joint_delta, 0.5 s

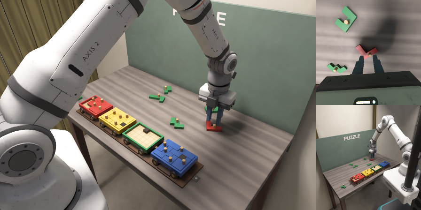R joints -5 47 97 0 37 -16, 624 52 51, -1 0 -100, 35 -94 -1, 25. Torso joints 434. Base. Camera 115 -399 589, 43 69 -58, 84 -55 -3

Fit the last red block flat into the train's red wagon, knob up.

R504509496497493504500
